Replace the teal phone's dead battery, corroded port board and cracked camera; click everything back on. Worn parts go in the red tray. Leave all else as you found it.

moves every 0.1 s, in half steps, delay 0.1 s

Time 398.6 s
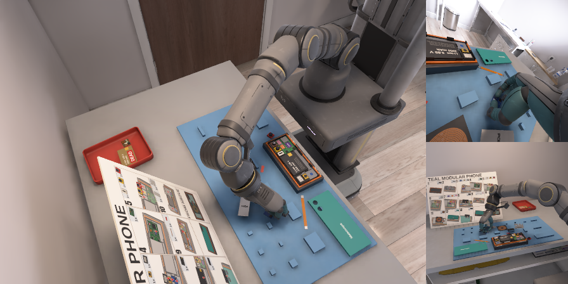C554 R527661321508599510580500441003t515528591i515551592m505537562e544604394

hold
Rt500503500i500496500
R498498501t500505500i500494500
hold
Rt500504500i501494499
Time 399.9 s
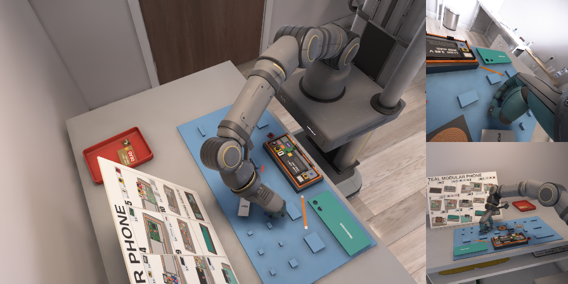C554 R527661321507599510580500441000t515530591i515546592m505537557e544604394

hold
R501496502m500500498
R501494502
R501488502
R498482501m500501498
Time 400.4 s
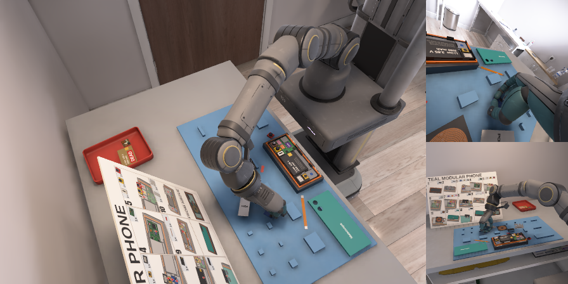C554 R527661321507599510580500441000t515530591i515546592m506537555e544603394

R498474501
R499470503
R501466502
R501466502
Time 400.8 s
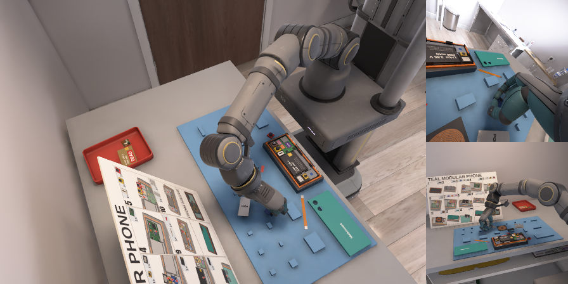C554 R527656321507599510580500440000t515530591i515546592m506538553e544603394

hold
R498486501
hold
hold
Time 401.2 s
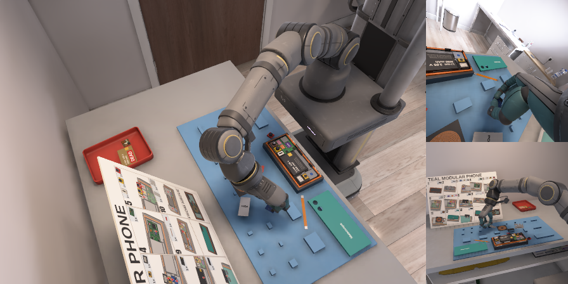C554 R527653321507599510580500441000t515530591i515546592m506538553e545602394

hold
R501486502500510500500
R501474502498520501500
R501468504498534501500
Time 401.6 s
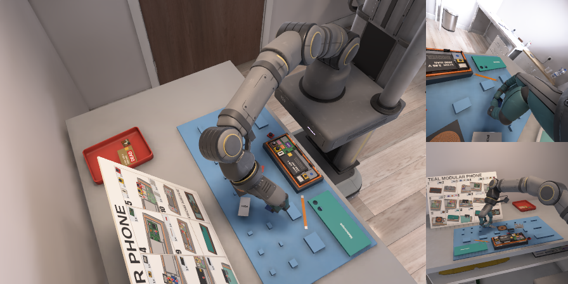C554 R527652321508599510578500437000t515530591i515546592m506538553e545601395

R504472505497542499500
R506478504497548499500
R508480506497550499500
R510484505498552501500
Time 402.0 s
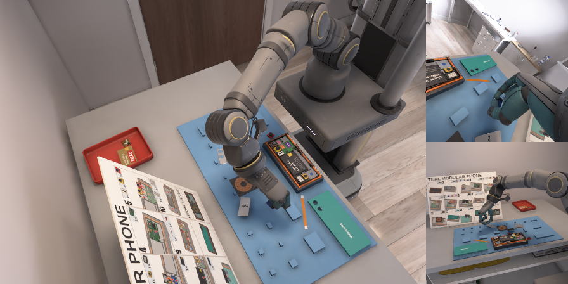C554 R528648321510599506560499420000t515530591i515546592m506538553e549591402

R513486506500550500500
R513488506500550500500
R515490507498550501500
R515492507498550501500
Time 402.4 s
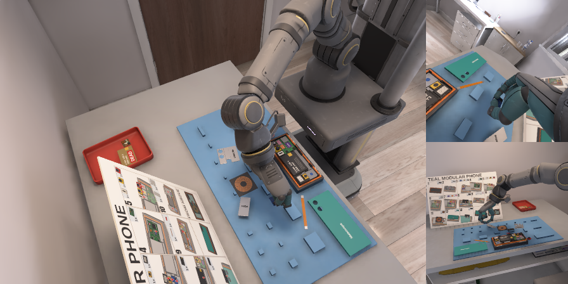C554 R531646322511599502531498405000t515530591i515546592m506538553e556583408

R517492507498550501500
R517494507498550501500
R519494506498552501500
R519496506498552501500
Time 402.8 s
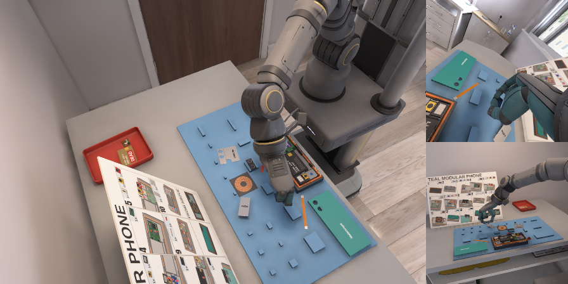C554 R534645323511599498502498400000t515530591i515546592m506538553e564577413

R519496506498550501500
R517498507501550502500
R518498509501550502500
R518498509499550503500
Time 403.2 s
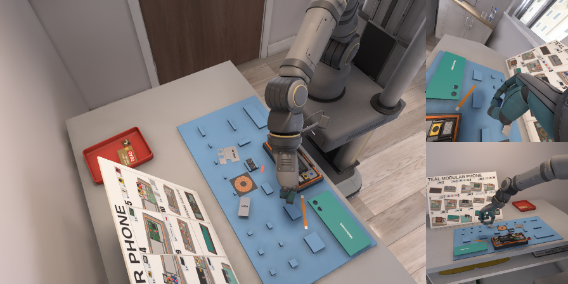C554 R536645324510599495477498403000t515530591i515546592m506538553e571573417

R520496508498550501500
R518496509498550501500
R518498509500550500500
R518500511501550502500
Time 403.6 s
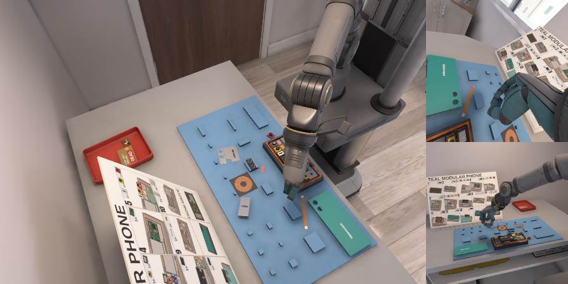C554 R540645325507599492451497413000t515530591i515546592m506538553e577572420

R516498509501552502500
R516498509499552503500
R514498510499550503500
R509498508498536501500
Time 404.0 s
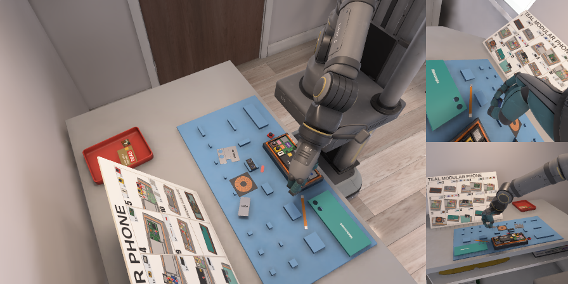C554 R543645327504600491428496430000t515530591i515546592m506538553e581571421

hold
Rt501509495
hold
hold
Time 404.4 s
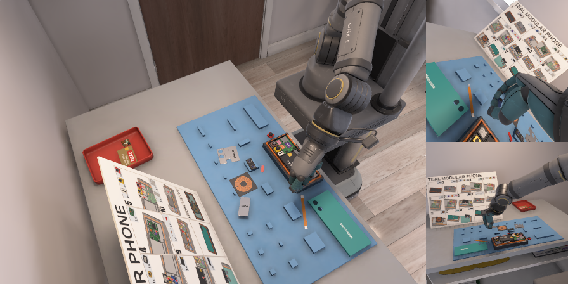C554 R543645327503599490423496437000t515530591i515547592m506538553e581571421

R504500505501516502500
R510500509501532502500
R513498513501546502500
R513498513501550502500
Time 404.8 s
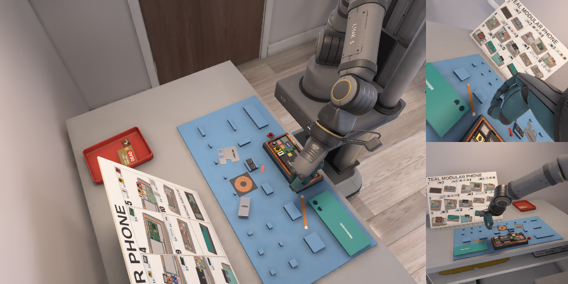C554 R544645328501600490415496448000t515530591i515547592m506538553e582571420

R513498513501550502500
R513500514501550502500
R513500514501550502500
R513500514501550502500
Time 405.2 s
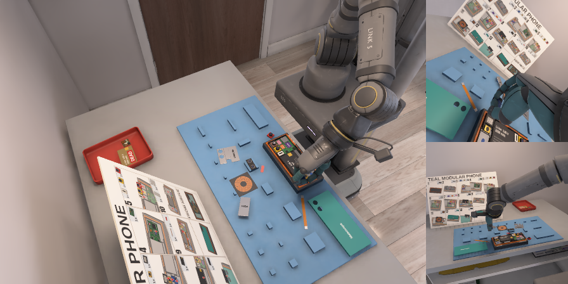C554 R547645330497600490404495474000t515530591i515547592m506538553e582572417

R512500515501550502500
R512502515501552502500
R512502515500552500500
R512502515500550500500
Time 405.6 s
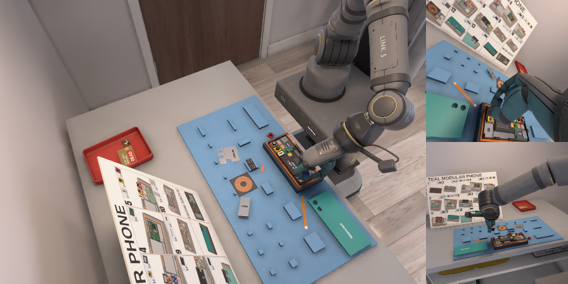C554 R549645332494599492400494503000t515530591i515547592m506538553e583573412

R512502515502550499500
R510502518503550501500
R510504516503550501500
R510504516503550501500
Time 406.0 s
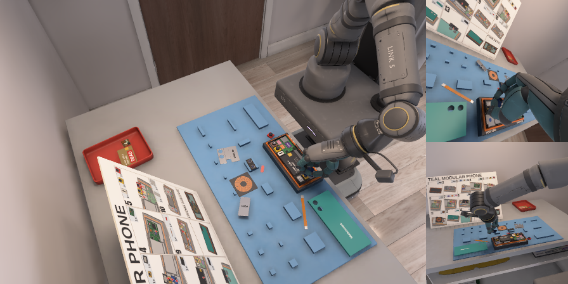C554 R551645335492599494405494531000t515530591i515547592m506538553e583576407

R510506516502550499500
R509506514500550500500
R509508514500550500500
R508510512503550501500
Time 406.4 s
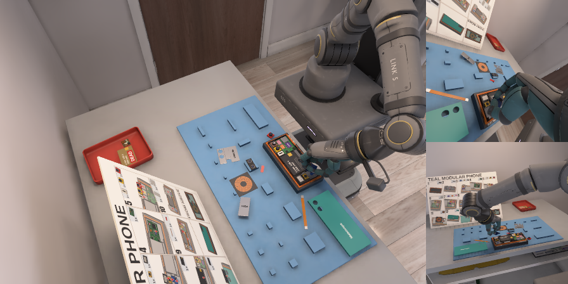C554 R552647337490599497418494557000t515530591i515547592m506538553e583579401

R506514511503552501500e503524461
R503516509502552499500e503526461
R503516508500550500500e500528462
R502518506502548499500
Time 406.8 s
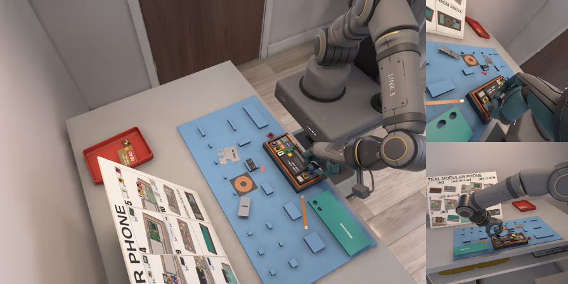C554 R553649339490599501438493578000t515530591i515547592m506538553e584583395

R501522504502540499500
R499526503502528499500
R499522503500516500500
hold
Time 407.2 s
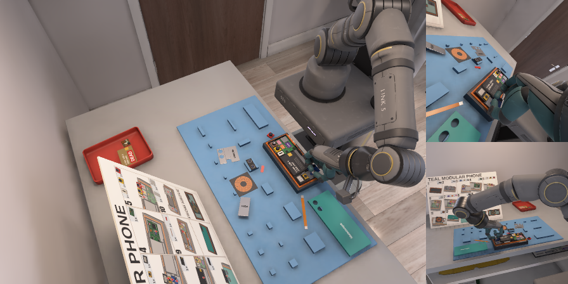C554 R554653339490599504453492588000t515530591i515547592m506538553e583587390

hold
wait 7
R498504501500502500500
R498510501503504501500
R496512501
